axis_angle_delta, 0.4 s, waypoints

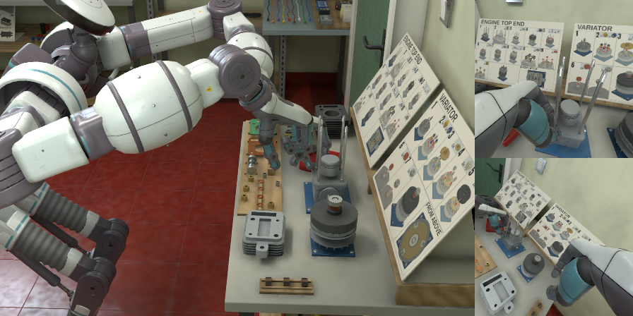R 720 -445 286, 0 0 -100, 94 34 0, 8, tips 21 38 153, 23 79 154, 9 54 93. L 816 -108 91, 25 -51 -83, -90 -43 0, 9, tips 21 -37 154, 23 -78 155, 9 -55 89. Base. Camera 686 -1513 896, -5 87 -49, 100 5 -1

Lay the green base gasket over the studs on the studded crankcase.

right gripper: 0.8; thumb: 0.0 0.1 0.0; index: 0.0 0.0 0.0; middle: 0.0 0.0 0.0
left position: -2.9 6.1 9.9; gripper: 0.9; thumb: 0.0 0.1 0.0; index: 0.0 0.0 0.0; middle: 0.0 0.0 0.3
base: 0.0 0.0 0.0
